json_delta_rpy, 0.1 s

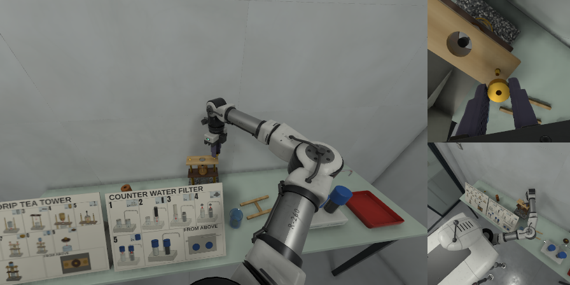R 788 4 275, 0 0 -100, 82 -58 0, 25. Base. Camera 258 2 700, 82 2 -57, 2 -100 0

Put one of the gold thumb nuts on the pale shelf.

{"arm": {"position": {"x": 1.1, "y": 1.7, "z": -5.3}, "grip": 0.00}}
